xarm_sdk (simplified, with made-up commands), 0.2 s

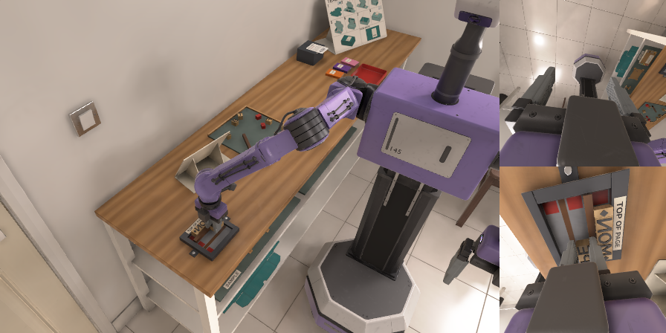R 491 -471 36, 0 0 -100, -1 -100 0, 24. L 573 192 469, 0 0 -100, 0 -100 0, 94. Base. Camera 1018 36 1033, -58 -40 -71, -57 82 0
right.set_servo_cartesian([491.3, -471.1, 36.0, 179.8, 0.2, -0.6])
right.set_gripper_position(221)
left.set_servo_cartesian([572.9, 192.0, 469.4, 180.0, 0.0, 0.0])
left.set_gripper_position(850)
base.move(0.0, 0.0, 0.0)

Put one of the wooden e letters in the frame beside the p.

right.set_servo_cartesian([489.0, -472.9, 34.8, 179.9, 0.4, -0.6])
right.set_gripper_position(176)
left.set_servo_cartesian([573.3, 191.3, 469.2, 180.0, 0.0, 0.0])
